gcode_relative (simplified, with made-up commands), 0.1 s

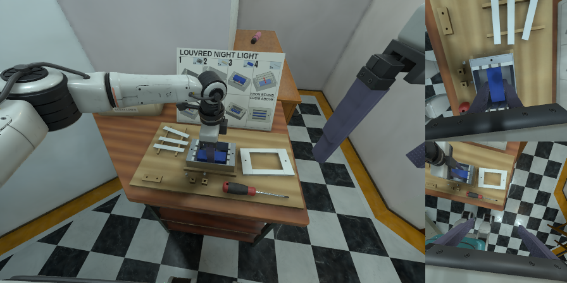R 305 -213 1113, 0 0 -100, 0 -100 0, 128. L 495 29 841, 0 0 -100, 100 -8 0, 39. Base. Head 4 48. Camera 148 5 1299, 67 4 -74, 6 -100 0

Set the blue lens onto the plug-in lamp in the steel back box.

T2 G91 G1 X0.0 Y0.0 Z0.0 A0.0 B0.0 C0.0 S53.6
